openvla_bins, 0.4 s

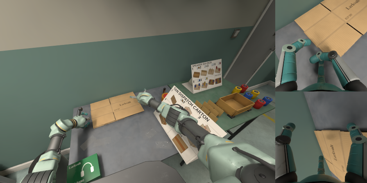R 21 52 977, -15 0 99, -54 84 -8, 142, tips 0 -82 146, 71 41 147, -71 41 147. L -372 207 834, 24 2 97, 93 -30 -22, 53, tips 0 -23 115, 35 -19 147, -35 -19 147. Base. Head -18 40. Camera 760, 0 -76 -65

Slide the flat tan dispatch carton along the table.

118 135 126 128 128 128 255 128 128 128 128 128 128 128 128 128 139 128 133 128 128 128 93 128 129 125 128 128 128 128 128 128 128 128 128 128 128
